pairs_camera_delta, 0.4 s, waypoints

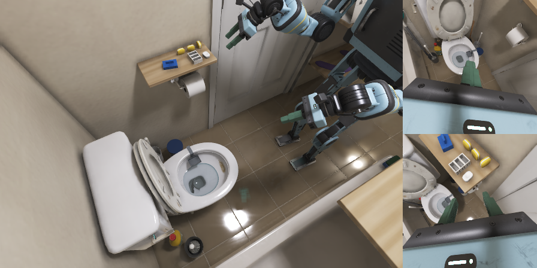R 120 -404 857, -63 35 69, 1 -89 46, 58. L 306 -52 725, -76 27 60, 9 -86 50, 0. Base. Camera 1505, -1 -50 -87

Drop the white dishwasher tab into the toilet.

R: position x=-53 y=-12 z=+12 rotation rx=+0.6 ry=-5.7 rz=-24.2 | L: position x=+0 y=+0 z=-1
